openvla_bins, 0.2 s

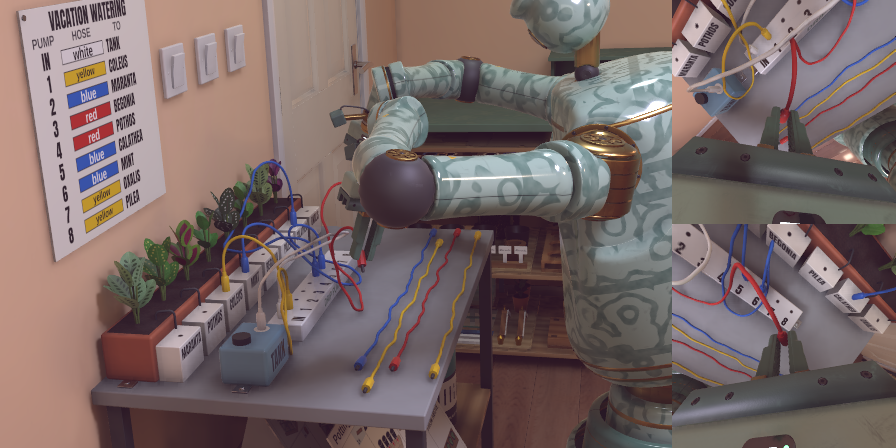R 41 -62 1815, -28 90 35, -54 -44 71, 12. L 41 42 1509, -24 91 34, 91 9 40, 12. Base. Camera 632, -6 -96 -29

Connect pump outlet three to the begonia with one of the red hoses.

101 129 116 111 140 155 0 120 113 156 161 103 132 1 128 128 128
